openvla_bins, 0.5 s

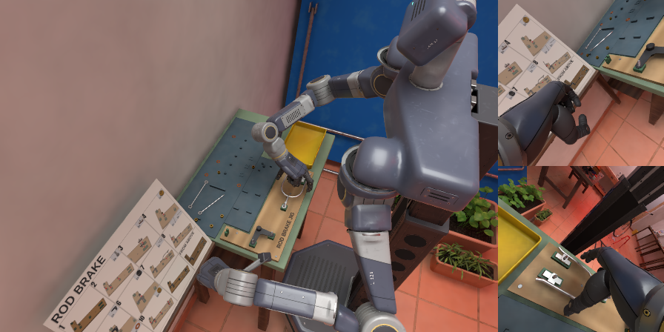R 160 58 1220, 0 69 72, 92 29 -27, 96, tips 15 -12 123, 24 106 124, 6 107 125, -10 40 66, -22 39 60. L -81 326 957, 1 65 76, 66 57 -49, 8, tips 18 -30 106, 18 -64 108, 6 -43 74, -10 -40 66, -22 -39 60. Base. Camera 1005, 0 -65 -76

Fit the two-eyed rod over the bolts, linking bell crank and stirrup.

128 115 112 128 128 128 255 128 128 128 128 128 128 128 128 128 128 128 128 128 128 128 128 128 128 128 128 128 23 128 128 128 128 128 128 128 128 128 128 128 128 128 128 128 128 128 128
